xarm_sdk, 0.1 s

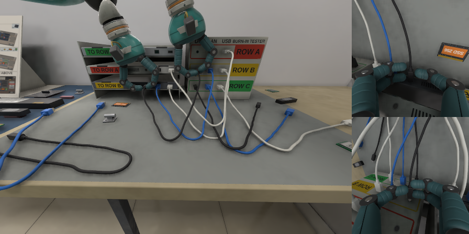R 553 -66 90, 11 -35 -93, -4 93 -35, 4, tips 0 -12 130, 12 8 129, -12 10 131. L 564 96 41, 9 -30 -95, 7 95 -30, 15, tips 0 17 129, 12 -15 130, -12 -15 130. Base. Head 0 29. Camera 187 0 144, 88 0 -48, 0 -100 0
right.set_servo_cartesian([553.1, -65.9, 89.6, -159.2, 4.8, -175.5])
right.set_gripper_position(27)
right.move_thumb(0.0, -12.1, 129.7)
right.move_index(11.5, 8.3, 129.4)
right.move_middle(-11.5, 9.8, 131.3)
left.set_servo_cartesian([564.1, 95.9, 40.9, -162.5, 6.3, 177.9])
left.set_gripper_position(100)
left.move_thumb(0.0, 16.7, 129.2)
left.move_index(11.5, -15.1, 129.8)
left.move_middle(-11.5, -15.3, 130.1)
base.move(0.0, 0.0, 0.0)
head.move(-0.1, 28.6)

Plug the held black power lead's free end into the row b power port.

right.set_servo_cartesian([559.1, -65.9, 90.6, -159.2, 4.9, -175.4])
right.set_gripper_position(0)
right.move_thumb(0.0, 3.7, 119.1)
right.move_index(11.5, -2.6, 123.2)
right.move_middle(-11.5, -4.4, 122.6)
left.set_servo_cartesian([563.9, 95.7, 40.5, -162.5, 6.2, 177.8])
left.set_gripper_position(139)
left.move_thumb(0.0, 18.7, 130.2)
left.move_index(11.5, -18.6, 130.7)
left.move_middle(-11.5, -17.3, 131.1)
base.move(-0.2, 0.1, 0.0)
